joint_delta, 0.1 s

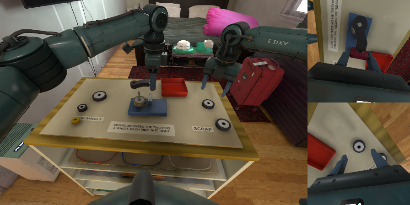R joints 109 47 -109 86 -77 86 -103, 521 -280 96, 1 0 -100, -65 -76 -1, 72. L joints 99 -1 -85 57 94 -99 141, 530 -34 138, 0 1 -100, 99 -12 0, 48. Torso joints 258. Base. Head -4 42. Camera 113 -6 412, 74 -5 -67, -7 -100 0

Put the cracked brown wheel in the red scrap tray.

R535469495503518514530500 L508574512564506482492490 B500500500 E500500
